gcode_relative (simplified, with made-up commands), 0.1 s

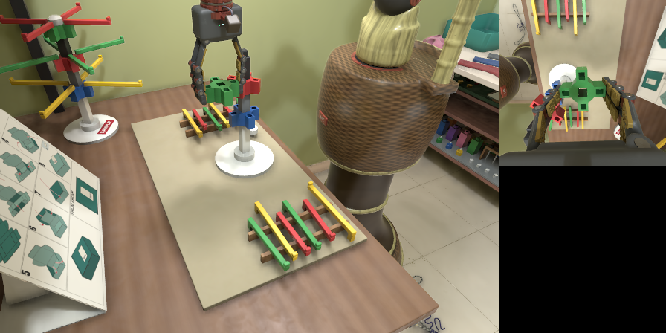R 569 184 286, 1 0 -100, 97 23 1, 83. Base. Camera 685 897 634, -20 -76 -62, -97 25 0

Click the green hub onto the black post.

G91 G1 X-11.0 Y-8.8 Z22.0 A0.0 B0.0 C0.3 S73.4
